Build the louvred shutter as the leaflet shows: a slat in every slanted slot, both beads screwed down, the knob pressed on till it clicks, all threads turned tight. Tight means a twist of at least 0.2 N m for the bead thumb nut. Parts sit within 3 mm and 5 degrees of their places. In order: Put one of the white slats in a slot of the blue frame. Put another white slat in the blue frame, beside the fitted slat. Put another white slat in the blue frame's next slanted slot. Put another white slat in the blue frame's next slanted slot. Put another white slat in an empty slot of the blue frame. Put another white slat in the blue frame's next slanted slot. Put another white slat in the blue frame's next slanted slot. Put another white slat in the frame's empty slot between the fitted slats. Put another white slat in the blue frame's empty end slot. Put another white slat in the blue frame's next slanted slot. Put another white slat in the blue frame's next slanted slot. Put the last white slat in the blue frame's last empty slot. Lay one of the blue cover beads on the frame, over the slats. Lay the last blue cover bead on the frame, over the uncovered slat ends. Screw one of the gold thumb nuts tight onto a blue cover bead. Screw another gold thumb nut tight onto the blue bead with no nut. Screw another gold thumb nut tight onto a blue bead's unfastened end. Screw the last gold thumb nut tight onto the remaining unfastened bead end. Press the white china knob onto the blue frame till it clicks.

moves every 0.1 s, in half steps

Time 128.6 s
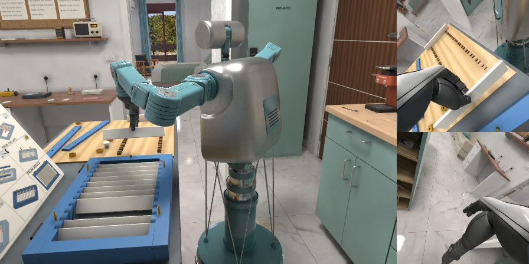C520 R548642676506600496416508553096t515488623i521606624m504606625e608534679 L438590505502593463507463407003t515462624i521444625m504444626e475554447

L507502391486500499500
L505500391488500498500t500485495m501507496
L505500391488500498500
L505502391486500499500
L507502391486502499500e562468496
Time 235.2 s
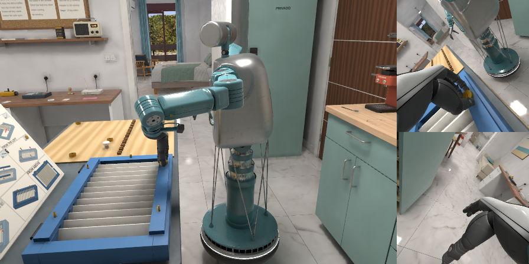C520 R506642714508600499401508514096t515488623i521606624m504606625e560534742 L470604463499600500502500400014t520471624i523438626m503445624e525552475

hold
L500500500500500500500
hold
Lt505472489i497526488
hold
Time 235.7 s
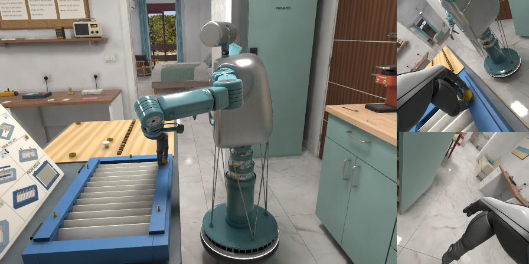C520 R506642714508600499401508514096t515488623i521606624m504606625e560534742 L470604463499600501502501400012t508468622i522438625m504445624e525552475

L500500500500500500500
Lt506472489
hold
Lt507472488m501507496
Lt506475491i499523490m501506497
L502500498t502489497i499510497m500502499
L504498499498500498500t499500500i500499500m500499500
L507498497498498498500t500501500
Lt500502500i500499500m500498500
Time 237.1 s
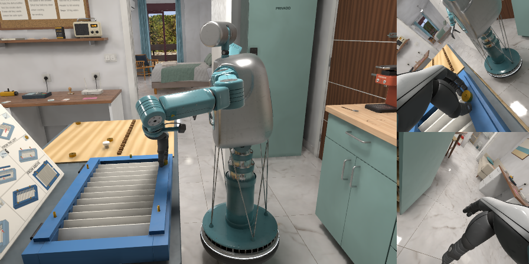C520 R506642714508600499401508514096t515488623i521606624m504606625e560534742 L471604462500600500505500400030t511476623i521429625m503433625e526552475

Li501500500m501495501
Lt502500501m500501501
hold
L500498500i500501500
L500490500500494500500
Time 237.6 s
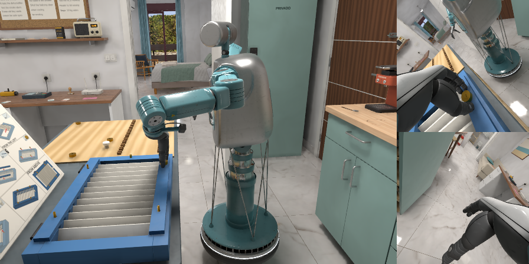C520 R506642714508600499401508514096t515488623i521606624m504606625e560534742 L471603462500600500505500400033t514477625i522429625m504429625e526552475

L500480500500486500500
L500468500500478500500
L500456500500472500500
L500450500500468500500
L500450500500468500500
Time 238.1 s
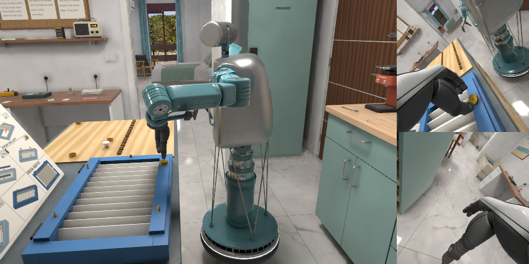C520 R506642714508600499401508514096t515488623i521606624m504606625e560534742 L471594462500600500525500403033t515477625i521429625m504429625e531550476

L500462500500474500500
L500476500500482500500
L500488500
hold
L500498500
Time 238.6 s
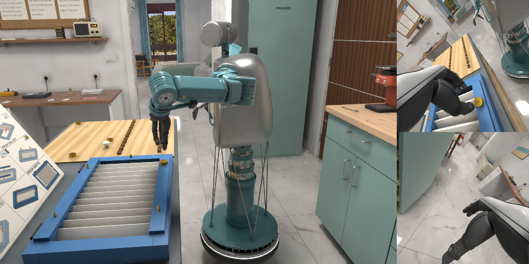C520 R506642714508600499401508514096t515488623i521606624m504606625e560534742 L471588462500600500538500408033t515477625i521429625m504429625e535549476

L500500500500500500500
hold
B501500498
B504500488
B509500472
B514500457
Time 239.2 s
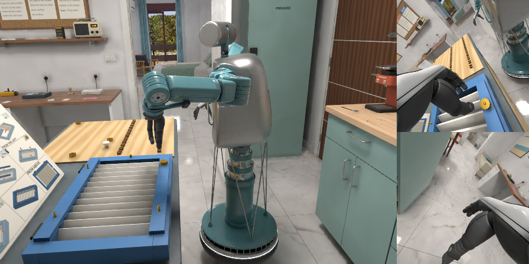C520 R509642716507600499402508518096t515488623i521606624m504606625e563534742 L463588466500600500535500406033t515477625i521429625m504429625e527549477

B518500445
B520500437
B522500433
B522500433
B520500437
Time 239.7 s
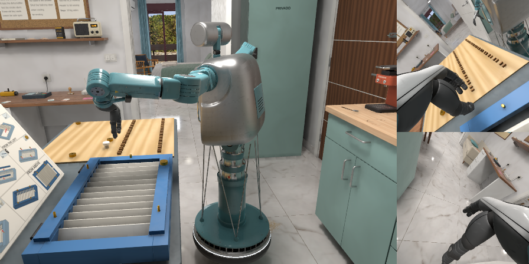C520 R525642727507600497409508541096t515488623i521606624m504606625e584534739 L421588495500600500511500401033t515477625i521429625m504429625e486549490

B517500445
B514500456
B510500471
B504500487
hold
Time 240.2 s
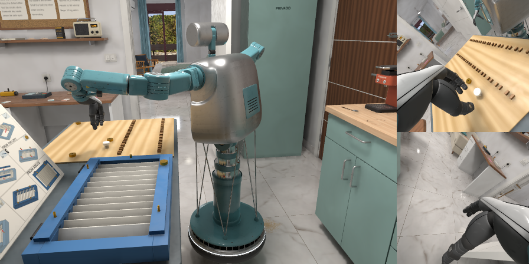C520 R536642732506600496416508553096t515488623i521606624m504606625e596534734 L399588517500600499497499400033t515477625i521429625m504429625e463549503

hold
hold
hold
hold
hold
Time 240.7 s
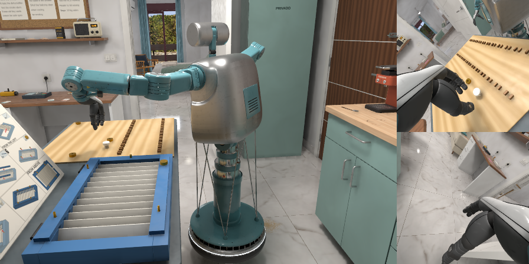C520 R536642732506600496416508553096t515488623i521606624m504606625e596534735 L400588517500600500497500400033t515477625i521429625m504429625e464549503

L484502517500492500500t501504500i500497500m500497500
L466502540500482500500
L447504561500472500500
L437506575500466500500t500501500
L431506582500464500500
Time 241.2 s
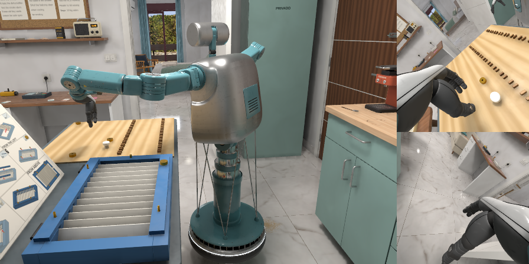C520 R536642732506600496416508553096t515488623i521606624m504606625e596534735 L388589530501600499518499402039t515481625i521426625m504426625e459550504

L431506584500462502500
L431506584502462502500
L433504585502462502500
L435504585500462502500
L435506585500462502500
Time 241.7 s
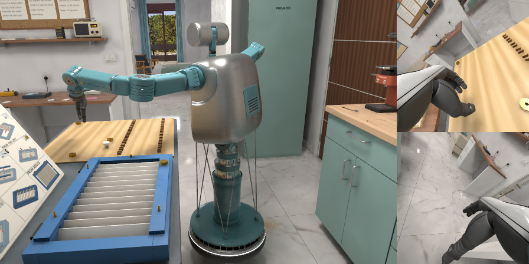C520 R536642732507600496416508553096t515488623i521606624m504606625e596534735 L370591553501600499551499414039t515481625i521426625m504426625e448552510

L437506586502462502500
L439506586502462500500
L440506588500462500500
L442506589500460502500
L446504589500460502500e448510557
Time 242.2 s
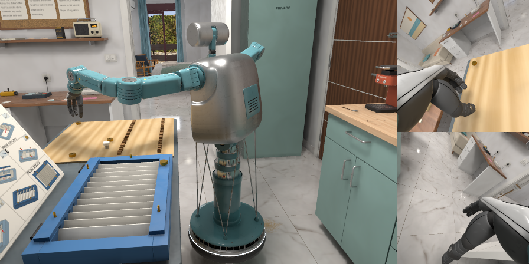C520 R536642732507600496416508553096t515488623i521606624m504606625e596534735 L355592576501600500577499436039t515481625i521426625m504426625e434556522

L448504590500462502500e449506563
L452506591500462502500e448504571
L454506591500462502500
L456504591500462502500
L458506590498462502500
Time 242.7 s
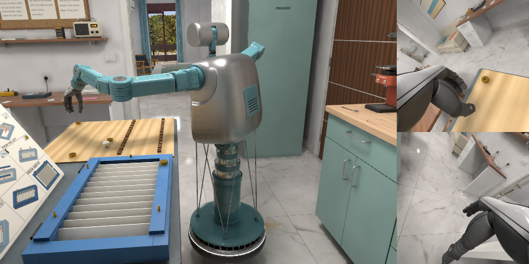C520 R536642732507600496416508553096t515488623i521606624m504606625e596534734 L342594600501600501594499466039t515481625i521426625m504426625e420557542

L458512590498462502500
L459520584500464502500
L470540561500472502500
L483558537500484502500
L493560515500492502500
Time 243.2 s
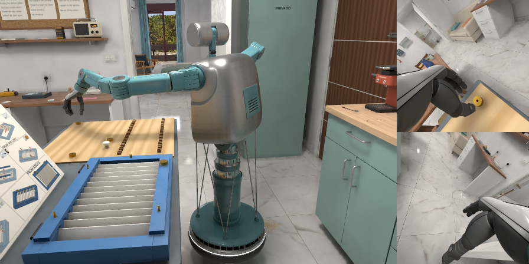C520 R536642732507600496416508553096t515488623i521606624m504606625e596534734 L335603616501600501599499489039t515481625i521426625m504426625e414560564

L497548504
L498528500
L500510500
hold
hold
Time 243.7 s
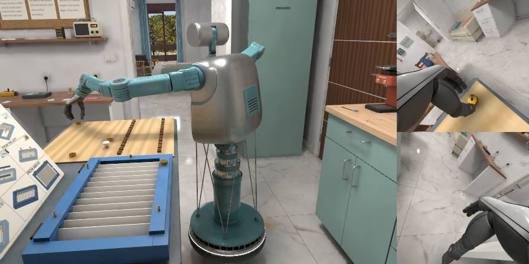C520 R536642732506600496416508553096t515488623i521606624m504606625e596534734 L335608616500600501599500490039t515481625i521426625m504426625e414563565

hold
hold
L500514502e500498502
L502528502t500496500i500502500m500503500
L500530502t500494500i500504500m500505500
L500528502t500494500i500504500m500505500
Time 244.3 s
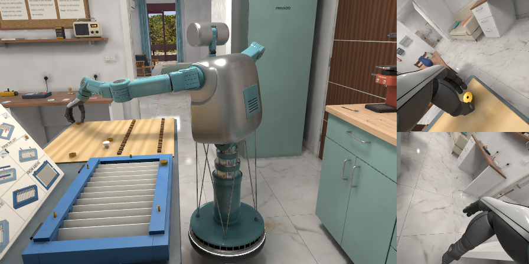C520 R536642732506600496416508553096t515488623i521606624m504606625e596534734 L335613617500600500599500490032t515477625i521429625m504429625e414564565

L500516502t500495500i500504500m500505500
Lt500495500i500504500m500505500
Lt500495500i500504500m500505500
Lt500495500i500504500m500505500
Lt500495500i500504500m500505500
Lt499500499i500505500m500500499
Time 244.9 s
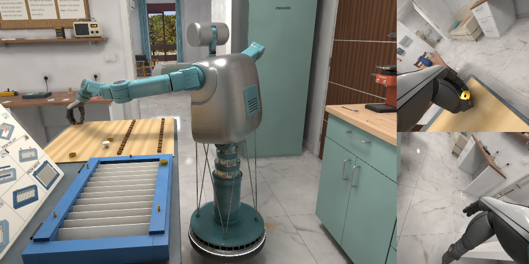C520 R536642732506600496416508553096t515488623i521606624m504606625e596534734 L335615617500600501599500490021t516471625i521434625m504436626e414565565

Lt500493498i499503499m500502499
Lt501487496i499506498m500504498
Lt501484496i499506498
Lt501488497i500506499
Li500506498
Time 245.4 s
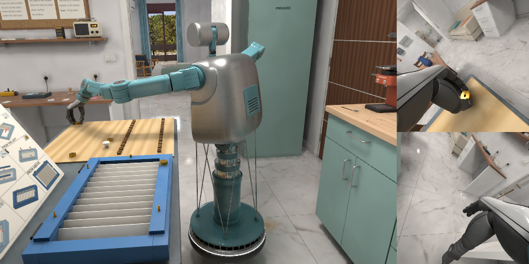C520 R536642732506600496416508553096t515488623i521606624m504606625e596534734 L335615617500600501599500490018t516469624i521435625m503436625e414565565

L500496500
L500474500
L500446500
L503418496
L509402487498496500500
